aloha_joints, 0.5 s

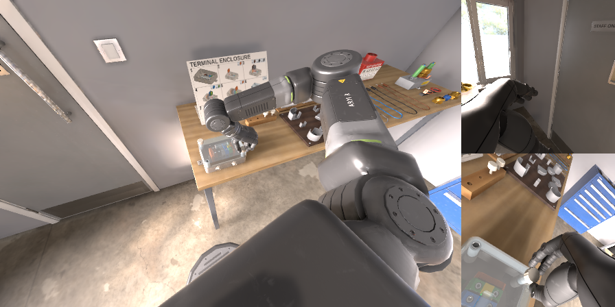R joints 101 48 -115 114 82 -108 169, 372 -305 87, 0 0 -100, -23 -97 0, 18, tips 9 28 124, 26 62 126, 5 59 125, -10 43 56, -22 41 51. L joints 77 122 -30 139 76 -72 102, 294 444 448, 74 -9 -66, -40 -86 -33, 96, tips 15 12 123, 21 -106 124, 4 -106 125, -13 -107 122, -28 -104 102. Torso joints 345. Base. Head -32 50. Camera 59 -40 552, 53 -34 -78, -54 -84 1
[1.336, 2.121, -0.515, 2.426, 1.321, -1.249, 1.777, 1.00, 0.015, 0.012, 0.123, 0.021, -0.106, 0.124, 0.004, -0.106, 0.125, -0.013, -0.107, 0.122, -0.028, -0.104, 0.102, 1.755, 0.829, -2.004, 1.997, 1.427, -1.884, 2.946, 0.19, 0.009, 0.028, 0.124, 0.026, 0.062, 0.126, 0.005, 0.059, 0.125, -0.010, 0.043, 0.056, -0.022, 0.041, 0.051, 0.345, 0.000, 0.000, 0.000, -0.565, 0.881]

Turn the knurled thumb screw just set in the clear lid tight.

[1.339, 2.123, -0.526, 2.433, 1.315, -1.244, 1.782, 1.00, 0.015, 0.012, 0.123, 0.021, -0.106, 0.124, 0.004, -0.106, 0.125, -0.013, -0.107, 0.122, -0.028, -0.104, 0.102, 1.863, 0.963, -2.039, 2.044, 1.240, -1.827, 2.530, 0.45, 0.014, 0.018, 0.125, 0.024, 0.075, 0.125, 0.006, 0.076, 0.125, -0.010, 0.041, 0.063, -0.021, 0.039, 0.057, 0.348, 0.000, 0.000, 0.000, -0.564, 0.881]
